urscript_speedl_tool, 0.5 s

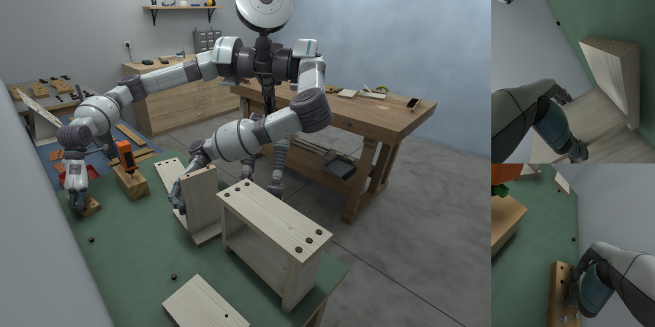R -607 618 698, -26 96 -11, 40 0 -92, 0, tips 24 45 133, 27 70 135, 9 54 86. L -142 522 614, 58 4 -82, 82 -1 58, 106, tips 21 1 154, 29 -126 155, 5 -125 155. Base. Camera 646, 0 53 85, 100 0 0

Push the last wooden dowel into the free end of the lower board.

speedl(in_tool([-0.008, 0.000, -0.028, 0.00, 0.00, 0.00]), a=5) # right
rq_move(255) # right
set_thumb([0.000, 0.000, 0.000]) # right
set_index([0.000, 0.000, 0.000]) # right
set_middle([0.000, 0.000, 0.000]) # right
speedl(in_tool([0.000, 0.000, 0.000, 0.00, 0.00, 0.00]), a=5) # left
rq_move(59) # left
set_thumb([0.000, 0.000, 0.000]) # left
set_index([0.000, 0.000, 0.000]) # left
set_middle([0.000, 0.000, 0.000]) # left
set_base([0.000, 0.000, 0.000])
